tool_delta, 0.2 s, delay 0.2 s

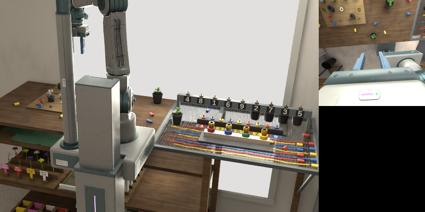R -365 565 1905, 1 100 0, 97 -1 -25, 41. Base. Camera 962, 1 40 92, 100 -3 0

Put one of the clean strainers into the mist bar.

R572478564500500500482 B500500500
